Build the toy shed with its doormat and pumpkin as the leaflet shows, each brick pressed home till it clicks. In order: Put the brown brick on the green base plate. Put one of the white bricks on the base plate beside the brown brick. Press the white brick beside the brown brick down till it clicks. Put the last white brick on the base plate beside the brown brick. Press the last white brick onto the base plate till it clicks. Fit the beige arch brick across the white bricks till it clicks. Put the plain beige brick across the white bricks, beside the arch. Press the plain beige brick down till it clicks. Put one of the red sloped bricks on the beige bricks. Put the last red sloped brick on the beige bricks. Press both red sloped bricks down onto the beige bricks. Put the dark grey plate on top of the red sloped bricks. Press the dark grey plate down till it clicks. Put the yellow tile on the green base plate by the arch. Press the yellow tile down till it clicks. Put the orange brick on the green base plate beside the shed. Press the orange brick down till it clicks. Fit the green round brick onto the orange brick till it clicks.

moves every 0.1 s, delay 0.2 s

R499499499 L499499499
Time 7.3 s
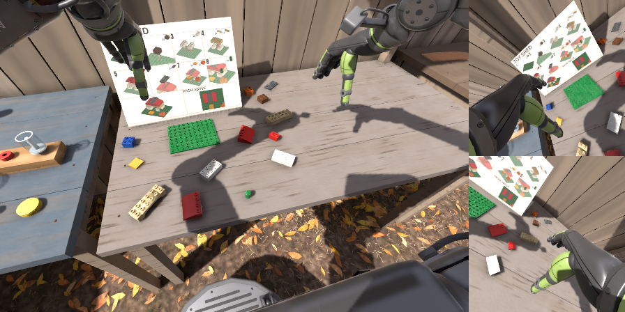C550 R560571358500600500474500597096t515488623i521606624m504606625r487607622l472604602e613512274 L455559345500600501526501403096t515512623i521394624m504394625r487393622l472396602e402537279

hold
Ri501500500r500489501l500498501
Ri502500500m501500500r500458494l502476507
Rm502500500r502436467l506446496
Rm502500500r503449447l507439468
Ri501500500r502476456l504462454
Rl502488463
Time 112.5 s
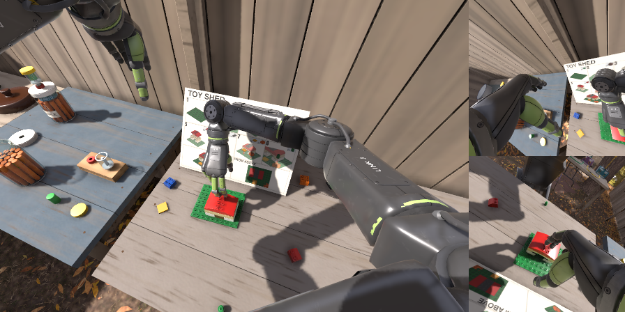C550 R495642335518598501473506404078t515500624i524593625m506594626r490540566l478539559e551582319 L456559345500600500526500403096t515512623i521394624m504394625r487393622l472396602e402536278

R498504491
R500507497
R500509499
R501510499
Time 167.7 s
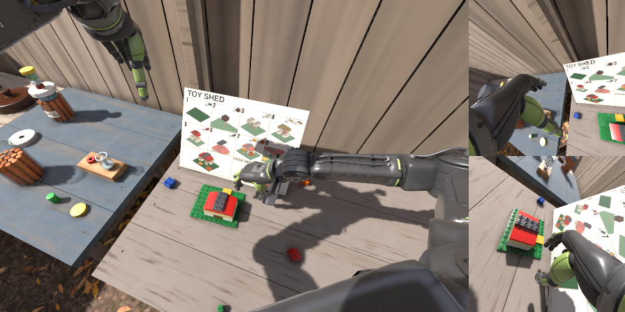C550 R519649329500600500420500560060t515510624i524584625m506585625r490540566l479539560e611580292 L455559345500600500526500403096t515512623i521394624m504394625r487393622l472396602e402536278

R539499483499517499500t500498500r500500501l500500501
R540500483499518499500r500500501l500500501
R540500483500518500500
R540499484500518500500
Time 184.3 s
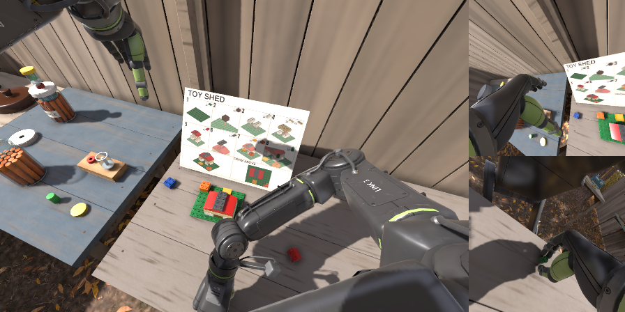C550 R494662256500600500467500406021t515525624i523562625m506562625r490540566l479539559e564597312 L455559345500600500526500403096t515512623i521394624m504394625r487393622l472396602e402536279

Ri500495500m500496500
Ri500495500m500496500
Ri500495500m500496500
Ri500495500m500496500
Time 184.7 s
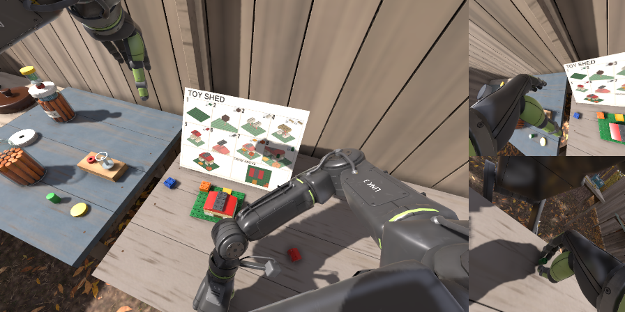C550 R494662256500600500467500406017t515524624i523556625m506557625r490540566l479539559e564597312 L455559345500600500526500403096t515512623i521394624m504394625r487393622l472396602e402536279

Rm500496500
Rt500506499i500498499m500499499r500500499
Rt500506500i500499500m500498500
R500496499t500501500m500501500
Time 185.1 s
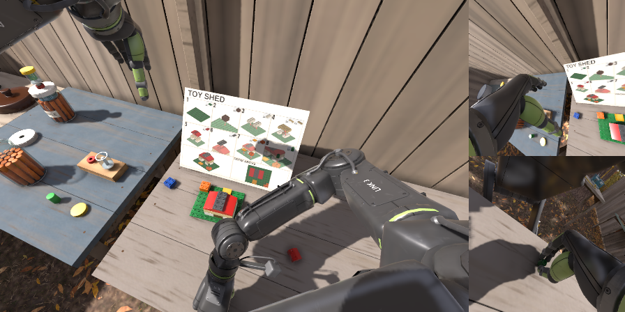C550 R494662256500600500467500406012t515524624i524551626m506552625r490540566l479539559e564597312 L455559345500600500526500403096t515512623i521394624m504394625r487393622l472396602e402536279

R500492499t500504500i499496499m500497499
R501486499t501510498i498493497m499494497r500500497l500500498
R501479499t501514496i498492496m499492496l500500497
R500475502500502500500t501514496i498494497r500500497
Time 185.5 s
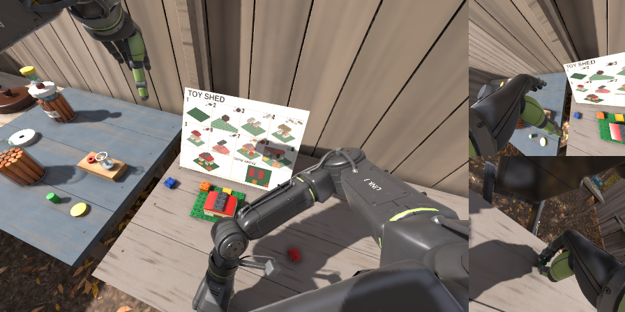C550 R494660256500600500467500406010t515527624i523550626m506552625r490540566l479539559e564596312 L455559345500600500526500403096t515512623i521394624m504394625r487393622l472396602e402536279

R500475505500507500500t501515496i498493498m500493497r500500497l501501497
R498477513500513500500r500500497
R495481524500516500500i498491497r500500497l501501498
R494486533500517500500m499492496r500500497l500500498
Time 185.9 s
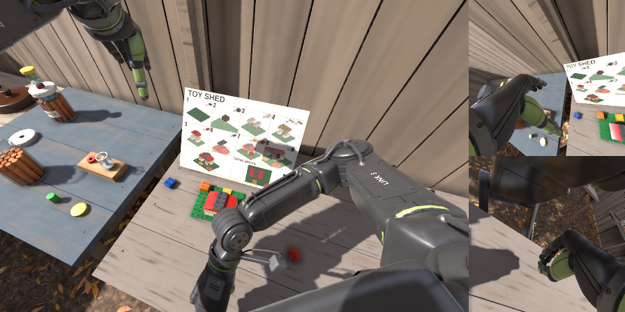C550 R494649257500600500460500408007t515528624i523550626m506551625r490540562l479539555e566592314 L455559345500600500526500403096t515512623i521394624m504394625r487393622l472396602e402536279

R493491537500517500500
R493494538500517500500i498493497r500501497l500500498
R493496538500518499500e513491500
R493496537500518500500e510489501
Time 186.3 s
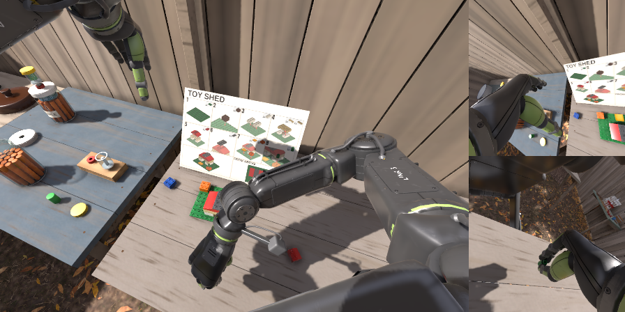C550 R491644272500600500438500422007t515528624i523549625m505550625r490540559l479540553e573587315 L455559345500600500526500403096t515512623i521394624m504394625r487393622l472396602e402536278

R492496537500517500500m500493497r499501499l500501499e509493500
R493497537500517500500e507496499
R493497537501517500500
R493497538501518500500r500502499l500501499
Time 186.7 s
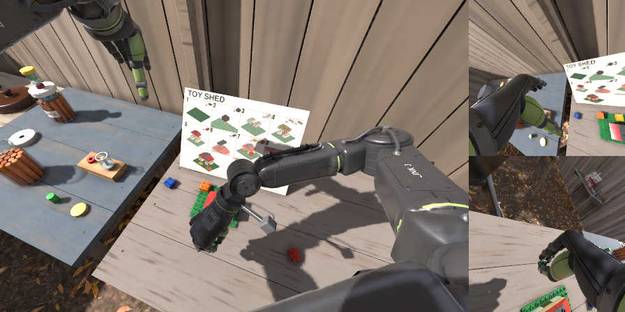C550 R488642289500600499419500441007t515528624i524549625m506550625r490541557l479541552e578583315 L455559345500600500526500403096t515512623i521394624m504394625r487393622l472396602e402536278

R492496538500518500500
R492496538500517500500
R492496537501517500500
R493497537501517500500
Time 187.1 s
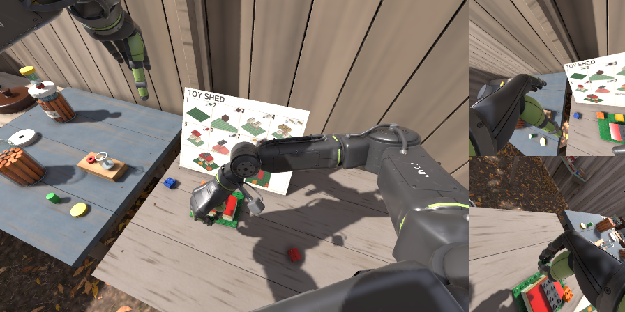C550 R484641306500600499406500465007t515528624i524549625m506551625r490543556l478542551e580582315 L455559345500600500526500403096t515512623i521394624m504394625r487393622l472396602e402536278

R493497537500517500500
R493498537500517500500e493496504
R493499535501517500500
R493503530501515500500
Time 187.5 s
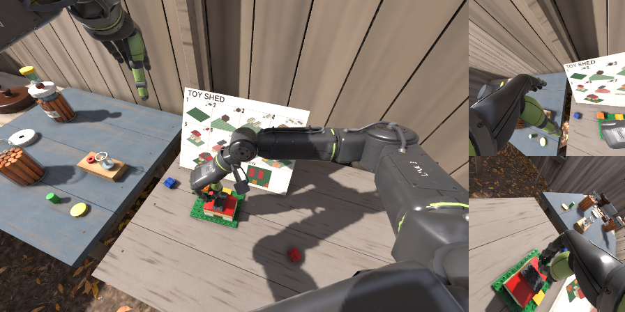C550 R481640325500600499400500494007t515528624i524549625m506551625r490543556l478542550e578580316 L455559345500600500526500403096t515512623i521394624m504394625r487393622l472396602e402536278

R494507525500513500500
R496510520500511500500
R497510515501510500500
R498510510501508500500
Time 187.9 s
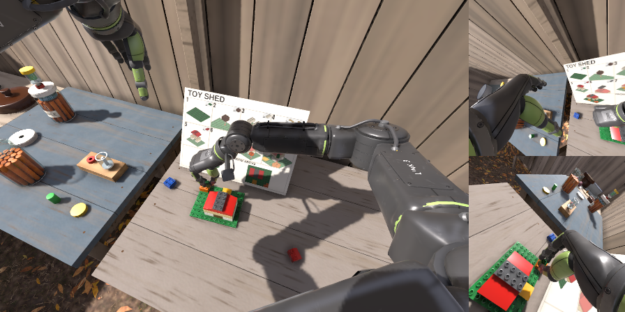C550 R479642336500600499401500512007t515528624i524549625m506551625r490543556l478542550e575581316 L455559345500600500526500403096t515512623i521394624m504394625r487393622l472396602e402536278

R499509504501506500500
R500508500500504500500
R500505499500503500500
R500503499
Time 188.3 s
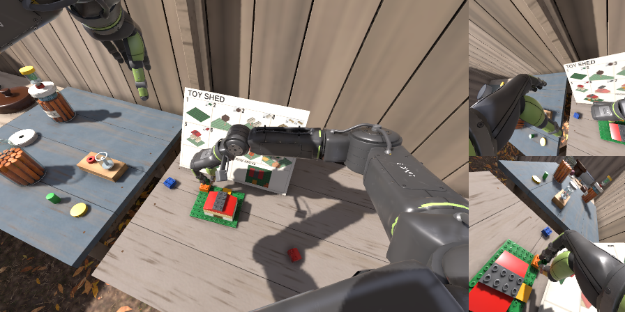C550 R478648340500600500403500524007t515528624i524549625m506551625r490543556l478542550e573584316 L456559345500600500526500403096t515512623i521394624m504394625r487393622l472396602e402536278

hold
hold
R500499499
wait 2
R497500499
R493502500
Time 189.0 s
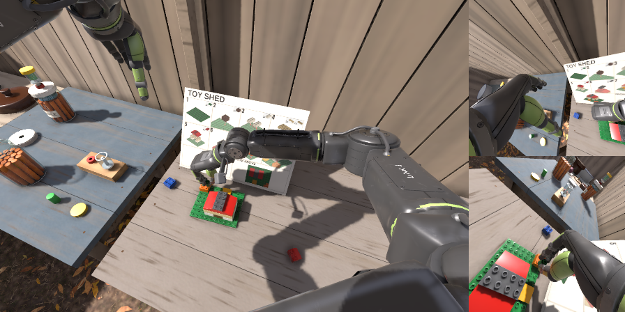C550 R478649340500600500403500525007t515528624i524549625m506551625r490543556l478542550e573585316 L455559345500600500526500403096t515512623i521394624m504394625r487393622l472396602e402536278

R494507500
R498511500
R499510500
R499506501
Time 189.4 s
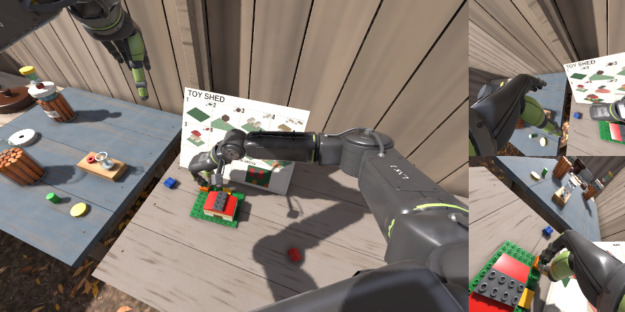C550 R476652341500600500403500525007t515528624i524549625m506551625r490543556l478542550e571587315 L455559345500600500526500403096t515512623i521394624m504394625r487393622l472396602e402536278

R500503501
R500502500t500515496m500492495
R499501500
R499502500
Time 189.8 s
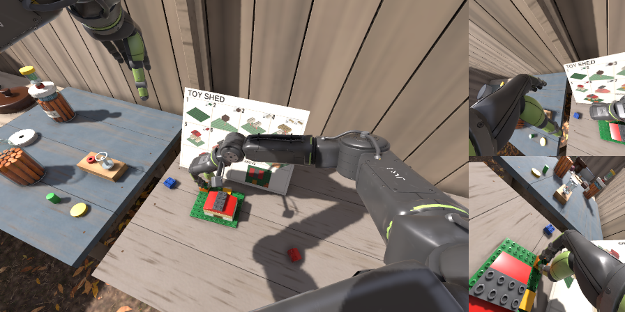C550 R476654341500600500403500525007t515528624i524549625m506550625r490543556l478542550e570588315 L456559345500600500526500403096t515512623i521394624m504394625r487393622l472396602e402536278

hold
hold
hold
R501502499
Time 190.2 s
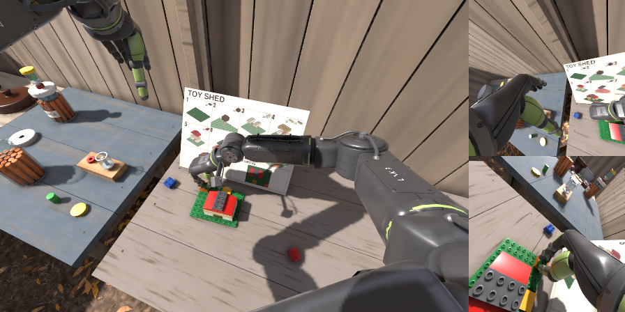C550 R475655342500600500403500525007t515527624i524548625m507550625r490543556l478542550e569588315 L455559345500600500526500403096t515512623i521394624m504394625r487393622l472396602e402536278

R501504498i498494498m498492496
R501504498
R501505498
R501506499
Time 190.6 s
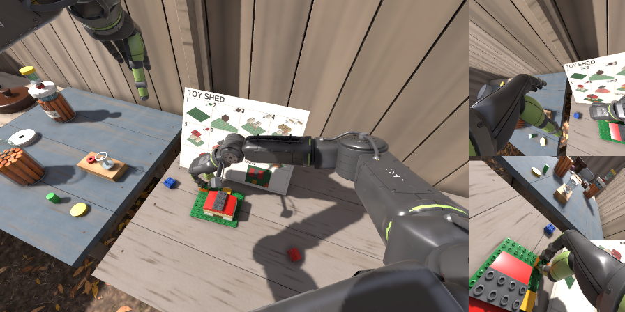C550 R475655342500600500403500525007t515527624i523548625m506550625r490543556l478542550e569588315 L455559345500600500526500403096t515512623i521394624m504394625r487393622l472396602e402536279

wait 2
R501502499t501508498i499498499m500497498
R500500499t500501500i500501500m500500501
R500499499t500498500i500502500m500502500
Rt500496500i501505501m500504500
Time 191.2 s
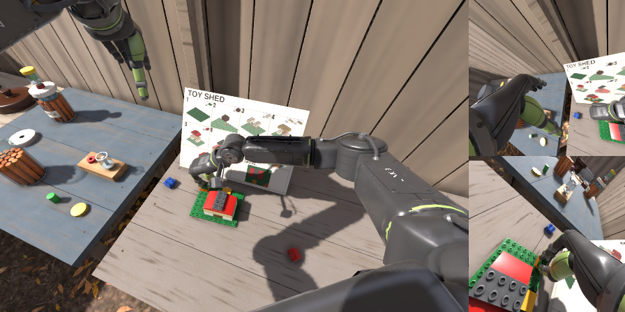C550 R475655342500600500403500525007t515527624i523548625m505550625r490543556l478542550e569589316 L455559345500600500526500403096t515512623i521394624m504394625r487393622l472396602e402536279

R501498499t500492499i500516500m500517500r500499502l500499501
R501494499t501490499i501524500m500519500r500497503l501498505e501495502
R500483499501500501500t501496500m500514501r500499505l500499504e504490503
R499475499501500503500t500503501i500510500r500499503l501498504
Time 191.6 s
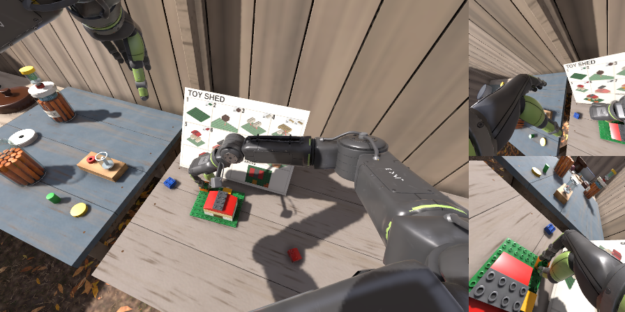C550 R475655341500600500403500525017t514522624i523551626m505556625r490543556l478542551e569588315 L456559345500600500526500403096t515512623i521394624m504394625r487393622l472396602e402536278

R494482501501500505500t500508500m501501500r500501505l500499504
R490494502501500506500t500507500i500499500r500499505l501499504
R492501501501500504500r500499505l500501503
R496504500r500500502l501500502
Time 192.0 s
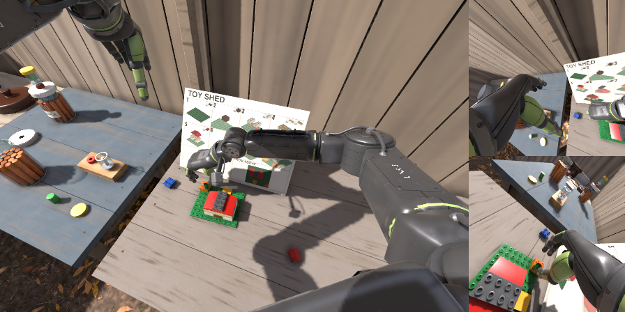C550 R474648342496600501403496525035t515520624i523570625m506570625r490541561l478539556e571585316 L455559345500600500526500403096t515512623i521394624m504394625r487393622l472396602e402536278

R499507499r500500501
R500508499
R501506499
R501503498
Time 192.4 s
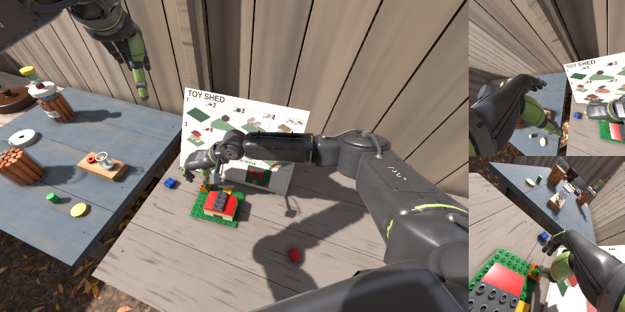C550 R472650342492600502403492525030t515524624i524569625m506570625r490540566l479539560e570588315 L455559345500600500526500403096t515512623i521394624m504394625r487393622l472396602e402536278

R501504498
hold
hold
R501505498t500499501
R501506498
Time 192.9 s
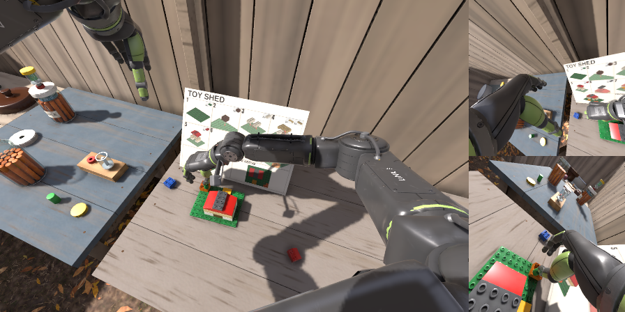C550 R472651343492600502403492525030t515525624i524569625m506570625r490540566l479539560e569588315 L455559345500600500526500403096t515512623i521394624m504394625r487393622l472396602e402536279

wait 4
R501505499
R501503499t501499500
R501502499
R501501499
R501500499t500499501
R500499498
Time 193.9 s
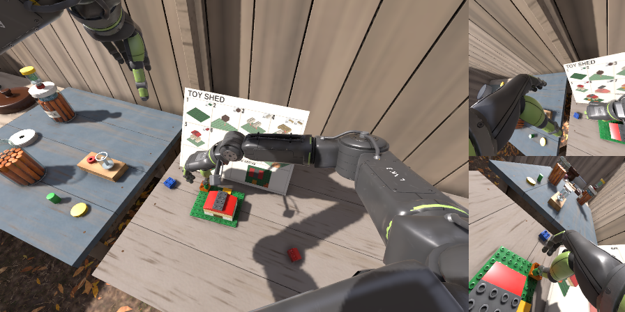C550 R472651343493600502403493525030t515525624i524569625m506570625r490540566l479539560e569588315 L455559345500600500526500403096t515512623i521394624m504394625r487393622l472396602e402536279

R500496498
R501494499
R500494500
R500496499t500501499
